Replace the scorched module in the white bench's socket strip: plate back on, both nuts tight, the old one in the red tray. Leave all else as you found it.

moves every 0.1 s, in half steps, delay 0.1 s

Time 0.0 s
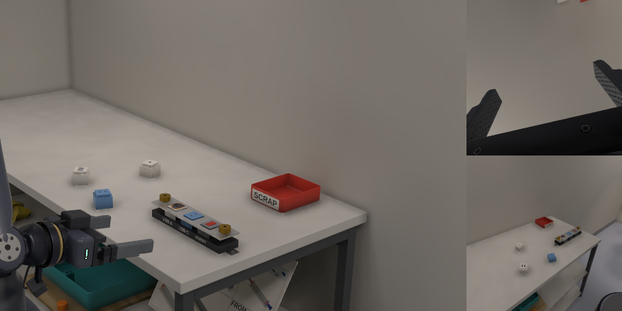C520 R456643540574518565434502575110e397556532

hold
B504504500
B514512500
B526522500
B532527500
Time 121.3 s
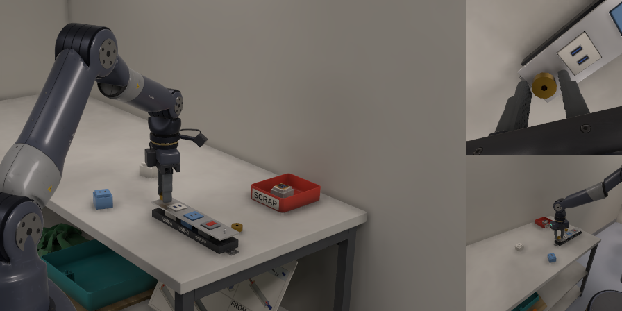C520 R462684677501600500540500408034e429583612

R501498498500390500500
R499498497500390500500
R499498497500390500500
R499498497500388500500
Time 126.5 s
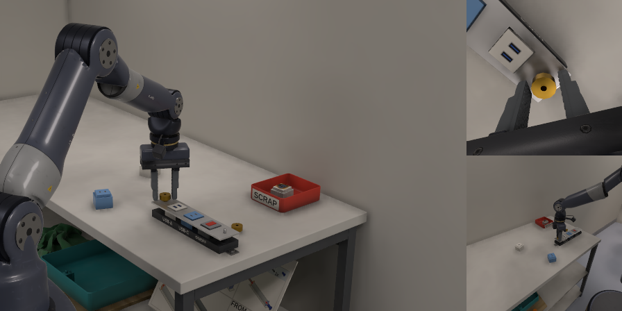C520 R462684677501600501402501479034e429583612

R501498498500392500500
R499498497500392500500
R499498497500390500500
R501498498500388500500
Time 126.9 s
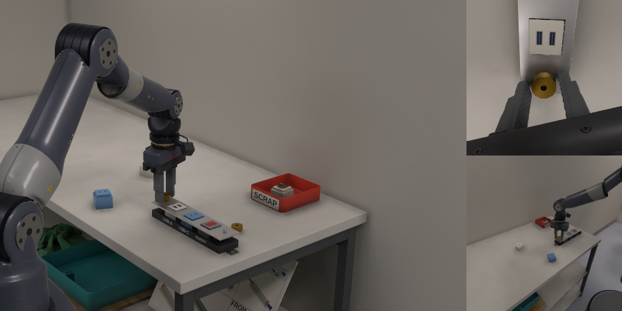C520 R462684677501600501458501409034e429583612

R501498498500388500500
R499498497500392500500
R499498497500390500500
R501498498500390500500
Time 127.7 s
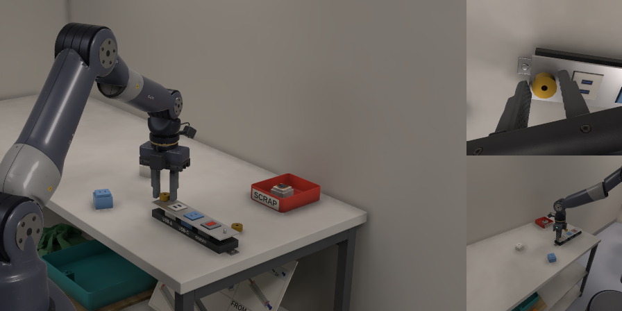C520 R462684677501600501595499468034e429583612

R501498498500390500500
R501498498500392500500
R499500497500390500500
R499500497500388500500
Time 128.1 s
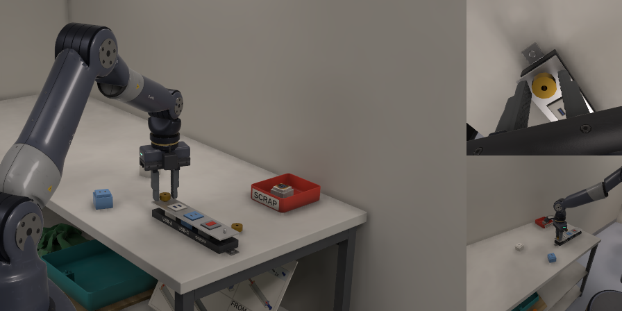C520 R462684677501600501588499547034e429583612

R499498497500390500500
R499496497500388500500
R499498497500390500500
R499498497500388500500
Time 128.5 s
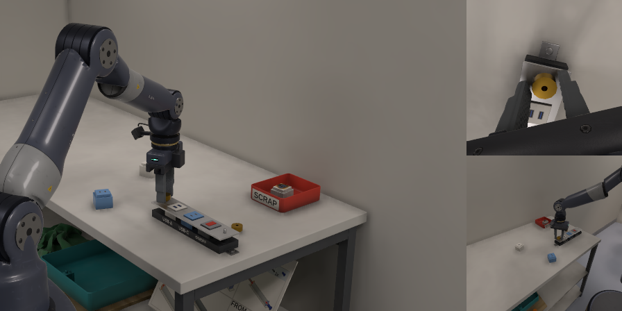C520 R462684677500600501534499594034e429583612

R499498497500390500500
R499498497502390501500
R501498498502406501466
R502498496500480500500
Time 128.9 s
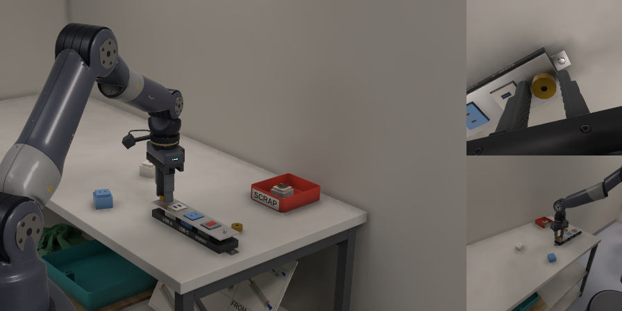C520 R461684677500600501444499583034e429584612

R499498497500566500500
R499500497501604498500
R499498497500610500500
R499498497500610500500
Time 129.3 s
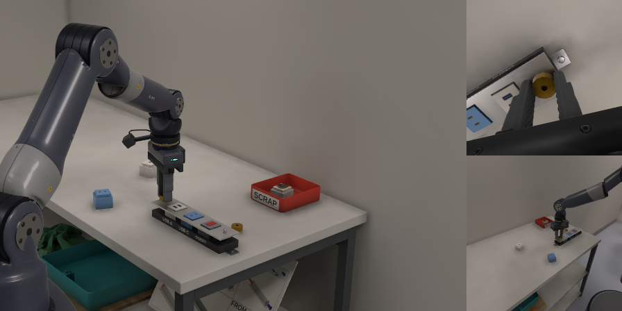C520 R462684677500600501458499591025e429583612

R499498497500612500500
R499498497500610500500
R499498497500608500500
R499498497500608500500
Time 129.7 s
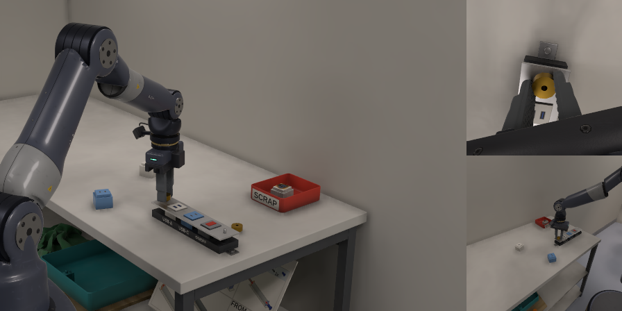C520 R462684677501600501548498588024e429583612

R499498497500610500500
R499498497500612500500
R499498497500612500500
R499498497500612500500
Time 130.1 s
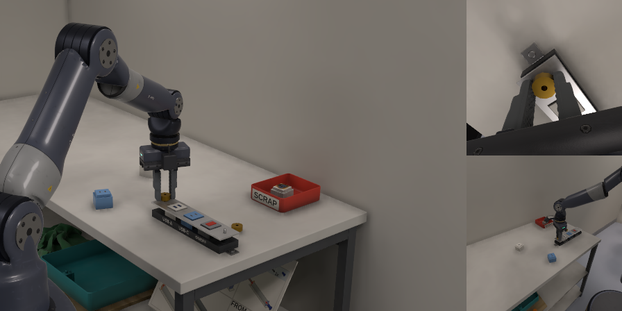C520 R462684677501600501597499525024e429583612

R499498497500612500500
R499498497500610500500
R499498497500610500500
R499498497500610500500
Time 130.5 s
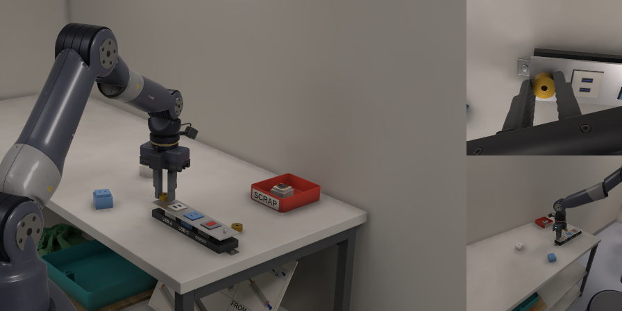C520 R462684677501600501583500444024e429583612

R499498497500610500500
R499498497500608500500
R499498497500610500500
R499498497500610500500
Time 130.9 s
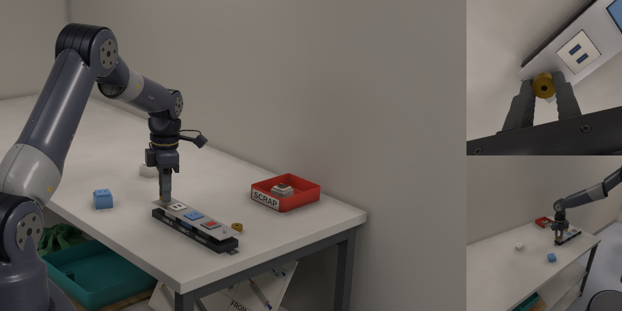C520 R462684677501600501515501401024e429584612

R499498497500612500500
R499498497500610500500
R499498497500610500500
R499498497500608500500
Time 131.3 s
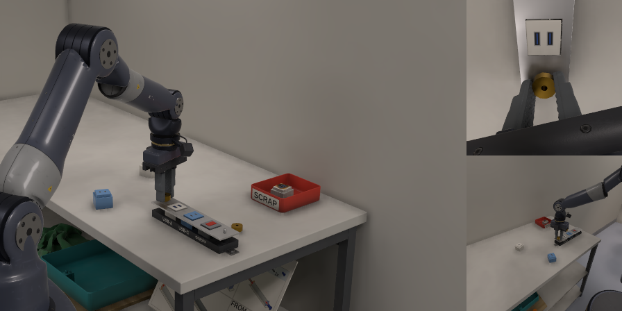C520 R462684677501600501436501423024e429584612

R499498497500610500500
R499498497500610500500
R499498497500604500500
R499498497500564500500
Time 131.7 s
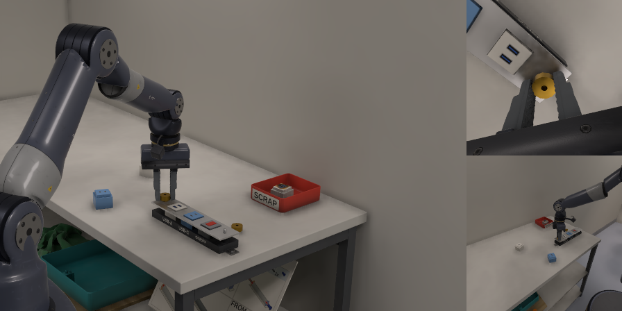C520 R462684677500600501400500495024e429584612

R499498497500524500500
hold
hold
R499498497500452500510
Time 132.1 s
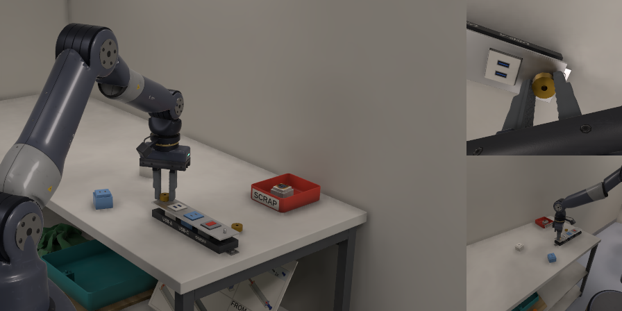C520 R462684677500600501403500524024e429584612

R499498497500406500500
R499498497500390500500
R499498497500390500500
R499498497500388500500
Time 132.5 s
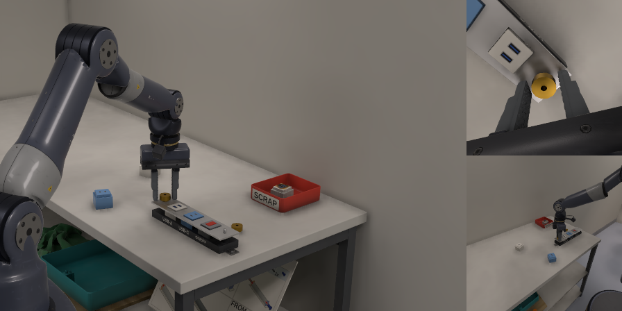C520 R462684677500600501402501480034e429584612

R501498498500388500500
R501498498500390500500
R500500496500392500500
R500500496500390500500
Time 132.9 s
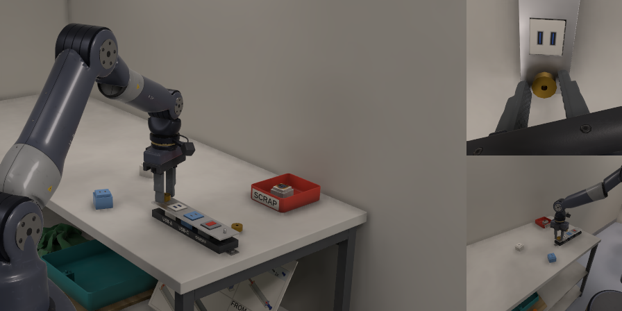C520 R462684677501600500459501409034e429584612

R501498498502390501500
R501496498502390501500
R499498497500390500500
R499498497500390500500
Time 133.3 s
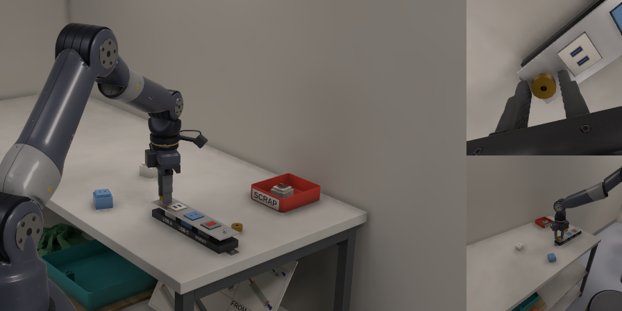C520 R462684677501600501530501405034e429583612

R498498499500392500500
R501498498500392500500
R501498498500390500500
R499498497500388500500
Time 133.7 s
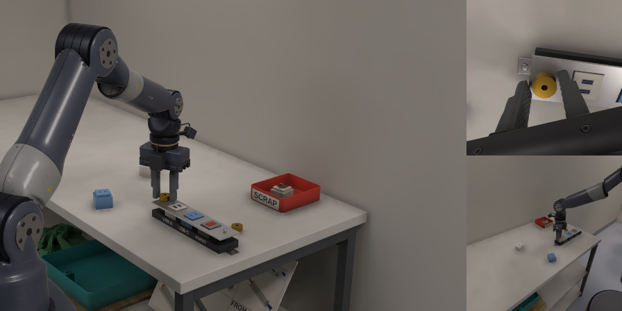C520 R462684677501600501594500467034e429584612

R499498497500392500500
R499498497500392500500
R499498497500392500500
R499498497500392500500
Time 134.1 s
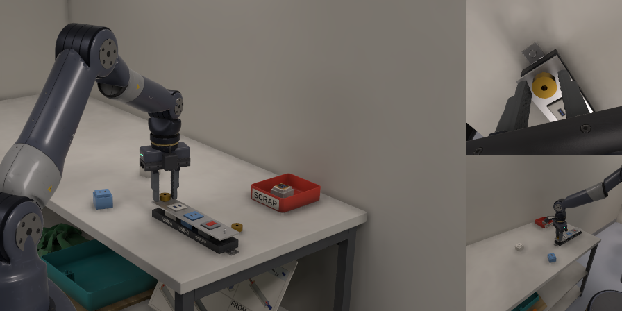C520 R462684677501600501587499549034e429584612

R499498497500390500500
R501498498502390501500
R501498498502392501500
R499498497501390498500
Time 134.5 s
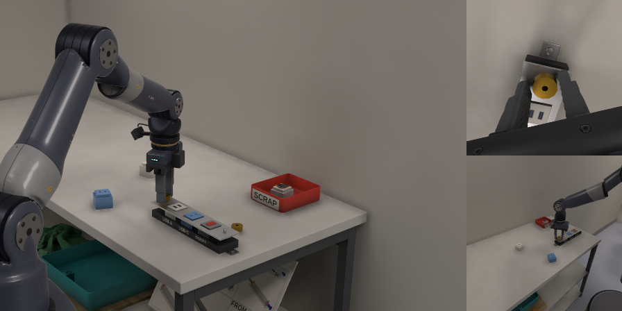C520 R462684677500600501524499597034e429584612

R499498497501388498500
R499498497500388500500
R501498498500404500466
R499498497500480500500
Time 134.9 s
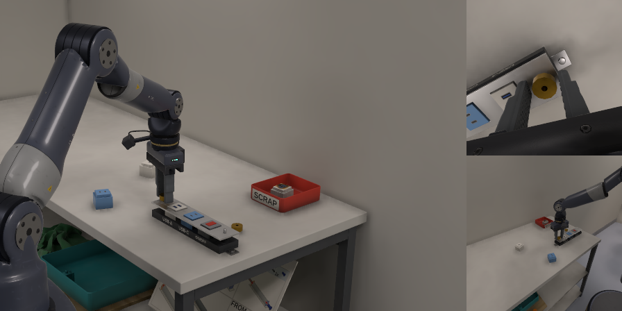C520 R462684677501600501444500583034e429583612

R499498497500564500500
R499498497500604500500
R501498498500612500500
R501498498500612500500
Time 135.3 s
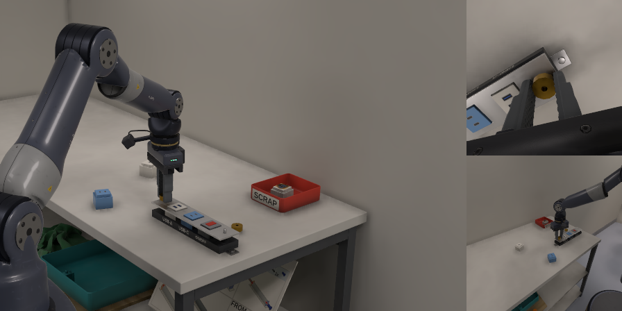C520 R462684677501600501467499594024e429584612

R501498498500610500500
R501498498500610500500
R500498496500610500500
R500498496500610500500
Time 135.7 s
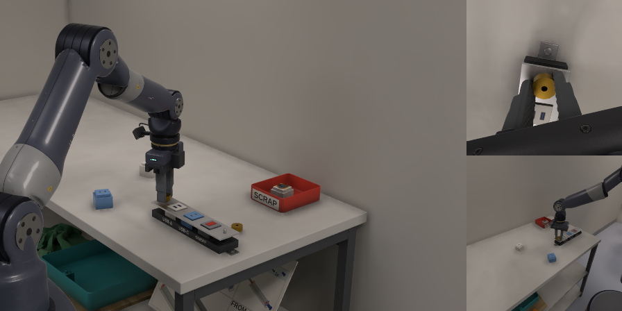C520 R462684677500600501539499592024e429584612

R500498496500610500500
R500498496500610500500
R500498496500608500500
R500498496500610500500
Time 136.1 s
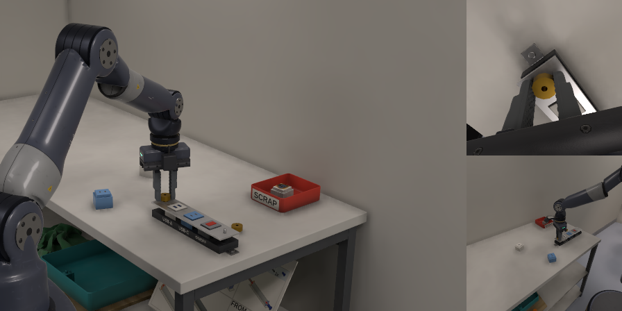C520 R462684677501600501594499534024e429584612

R500498496500610500500
R500498496500612500500
R498498495500610500500
R498498495500610500500
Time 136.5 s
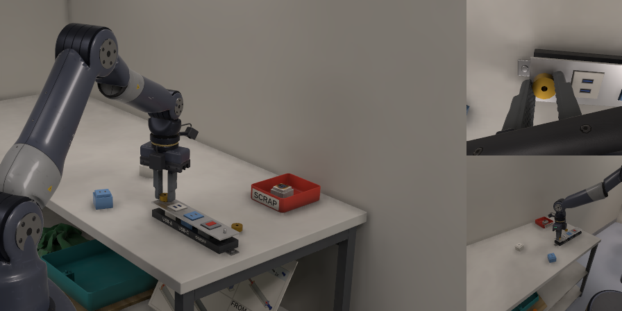C520 R462684677501600501583500444024e429584612

R497498496500610500500
R497498496500610500500
R497498496500608500500
R497498496500610500500
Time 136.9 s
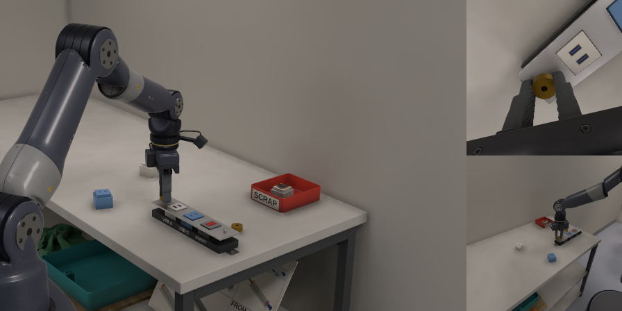C520 R462684677501600501514501401024e429584612

R497498496500610500500
R497498496500610500500
R499498497500608500500
R499498497500612500500
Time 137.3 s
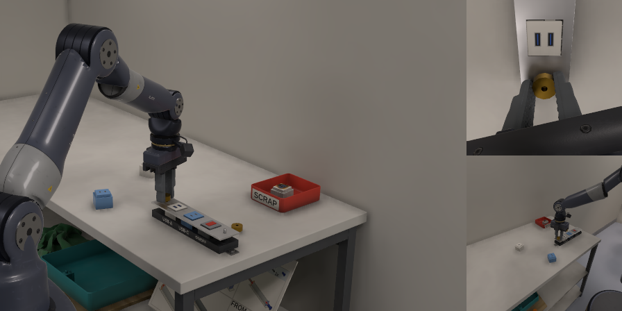C520 R462684677501600501437501422024e429584612

R499498497500608500500
R499498497500608500500
R499498497500602500500
R499498497500566500500
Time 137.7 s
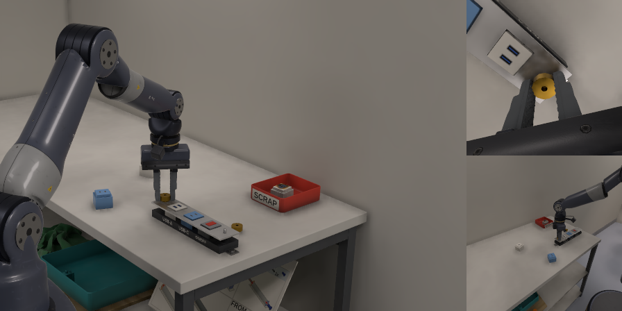C520 R462685677500600501400500494024e430584612

hold
hold
hold
R499498497500454500510
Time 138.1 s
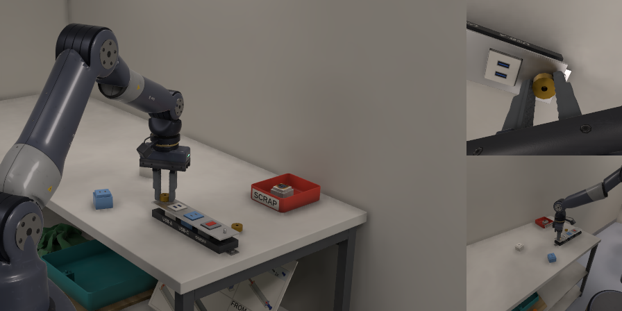C520 R462685677500600501403500523024e430584612

R499498497500408500500
R499498497500390500500
R499498497500388500500
R501498498500392500500
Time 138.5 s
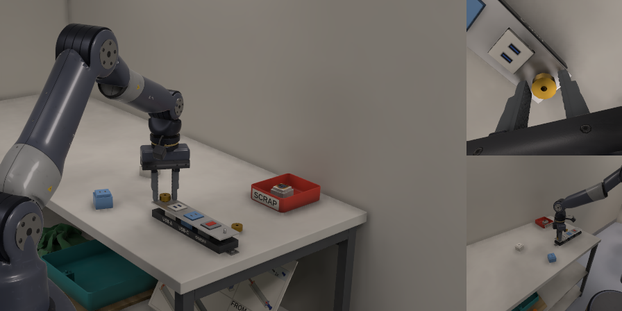C520 R462685677500600500402500479034e429584612

R501498498502390501500
R499498497502390501500
R499498497500390500500
R499498497500390500500
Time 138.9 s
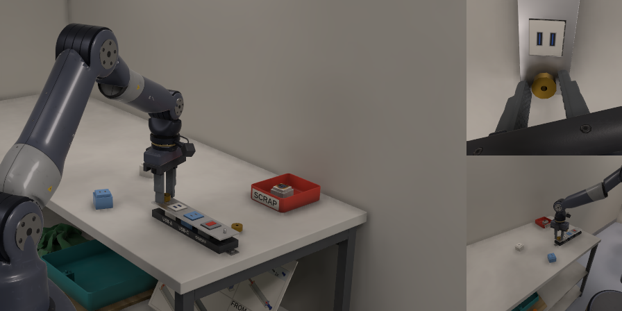C520 R462685677500600501459501409034e429584612

R501498498500390500500
R501498498500390500500
R499498497500390500500
R499498497500390500500
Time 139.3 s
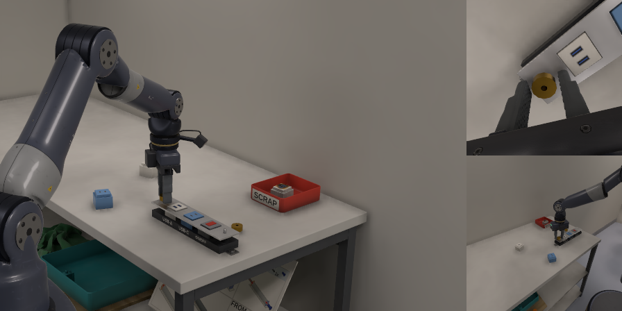C520 R462684677501600501539500408034e429584612

R499498497500390500500
R501498498500388500500
R501498498500388500500
R499498497502390501500
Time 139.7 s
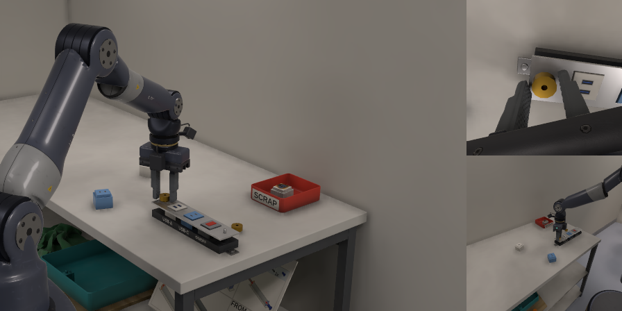C520 R462685677501600501595499468034e429584612

R499498497502392501500
R499498497500390500500
R501498498500390500500
R499498497500392500500
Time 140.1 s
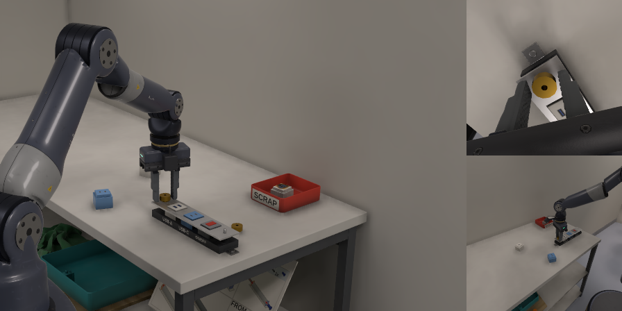C520 R462685677501600501587499549034e429584612

R499498497501390498500
R499498497501388498500
R501498498500390500500
R501498498500390500500
